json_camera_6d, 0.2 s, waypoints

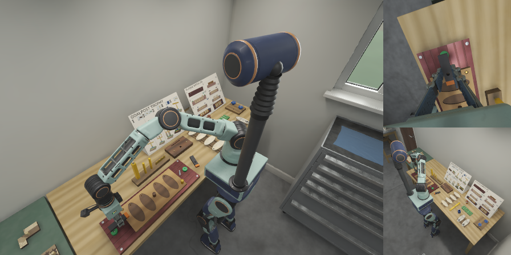R -335 422 814, -1 76 65, -73 -45 51, 25. Base. Camera 942, 0 -76 -65
{"arm": {"position": [-0.335, 0.422, 0.814], "rotation": [-0.682, 0.471, -0.560, -0.731, -0.450, 0.512], "gripper": 0.025}, "base": [0.000, 0.000, 0.000]}

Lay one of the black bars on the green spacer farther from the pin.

{"arm": {"position": [-0.335, 0.421, 0.815], "rotation": [-0.676, 0.476, -0.563, -0.737, -0.446, 0.508], "gripper": 0.000}, "base": [0.000, 0.000, 0.000]}
